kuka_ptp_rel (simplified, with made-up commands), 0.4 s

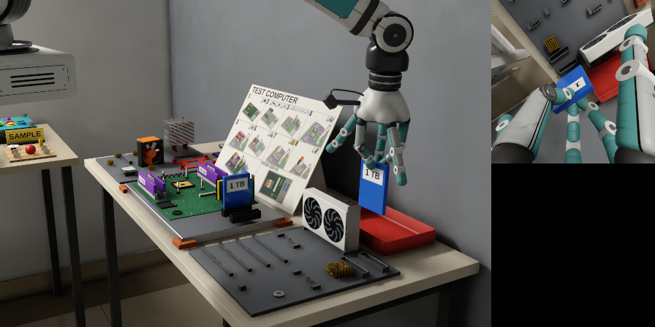R joints 36 67 54 4 61 -31, 640 -399 226, 2 7 -100, 99 -12 1, 4, tips 0 -10 145, 100 -32 140, 5 8 147, -6 9 146, -104 -34 137. Torso joints 862. Base. Camera -217 -1112 555, 58 76 -29, 80 -60 0

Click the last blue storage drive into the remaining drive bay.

PTP_REL {A1 -5.65, A2 -13.24, A3 21.03, A4 -0.72, A5 -6.66, A6 -18.76}
GRIP(34.0)
SET_thumb({thumb_x 0.0, thumb_y -0.3, thumb_z 1.6})
SET_index({index_x -0.8, index_y -0.3, index_z 1.1})
SET_little({little_x 1.7, little_y 0.7, little_z 1.6})
